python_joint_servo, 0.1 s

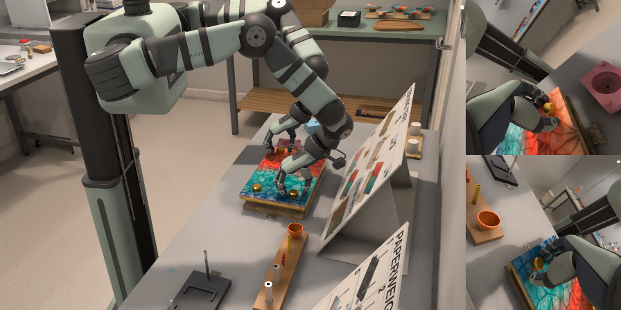R joints 106 -16 -9 71 -42 -68 -143, 435 -120 67, -1 0 -100, -100 -9 1, 36, tips 12 15 104, 18 63 106, 4 64 105, -10 64 103. L joints 95 11 58 81 71 -46 160, 382 97 66, -1 -1 -100, 100 9 -1, 36, tips 13 -15 104, 18 -63 105, 4 -64 105, -11 -64 102. Torso joints 777. Base. Camera 497 -1035 700, -19 85 -49, 98 18 -7
right.servo_j([1.850, -0.275, -0.158, 1.243, -0.731, -1.181, -2.488])
right.gripper.move(0.036)
right.move_thumb(0.012, 0.015, 0.104)
right.move_index(0.018, 0.063, 0.106)
right.move_middle(0.004, 0.064, 0.105)
right.move_ring(-0.010, 0.064, 0.103)
left.servo_j([1.654, 0.186, 1.010, 1.405, 1.242, -0.799, 2.800])
left.gripper.move(0.036)
left.move_thumb(0.013, -0.015, 0.104)
left.move_index(0.018, -0.063, 0.105)
left.move_middle(0.004, -0.064, 0.105)
left.move_ring(-0.011, -0.064, 0.102)
torso.move(0.777)
base.move(0.000, 0.000, 0.000)

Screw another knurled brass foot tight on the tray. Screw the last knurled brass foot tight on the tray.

right.servo_j([1.853, -0.276, -0.160, 1.250, -0.731, -1.173, -2.488])
right.gripper.move(0.027)
right.move_thumb(0.012, 0.020, 0.104)
right.move_index(0.018, 0.058, 0.106)
right.move_middle(0.004, 0.059, 0.105)
right.move_ring(-0.010, 0.058, 0.103)
left.servo_j([1.656, 0.181, 1.005, 1.403, 1.244, -0.804, 2.791])
left.gripper.move(0.027)
left.move_thumb(0.013, -0.020, 0.104)
left.move_index(0.018, -0.058, 0.105)
left.move_middle(0.004, -0.059, 0.105)
left.move_ring(-0.011, -0.059, 0.102)
